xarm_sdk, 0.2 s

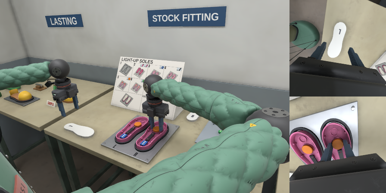R 693 220 38, 0 0 -100, 33 -94 0, 35. L 417 538 114, 0 0 -100, 92 38 0, 71. Base. Camera 191 -419 574, 52 74 -42, 79 -60 -8
right.set_servo_cartesian([692.7, 220.2, 38.1, 179.9, -0.1, 19.5])
right.set_gripper_position(267)
left.set_servo_cartesian([417.0, 538.0, 113.8, -180.0, 0.0, 112.6])
left.set_gripper_position(550)
base.move(0.0, 0.0, 0.0)

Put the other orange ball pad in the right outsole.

right.set_servo_cartesian([692.3, 220.5, 35.4, 179.9, -0.1, 19.5])
right.set_gripper_position(236)
left.set_servo_cartesian([416.9, 538.1, 113.7, -179.9, 0.0, 112.6])
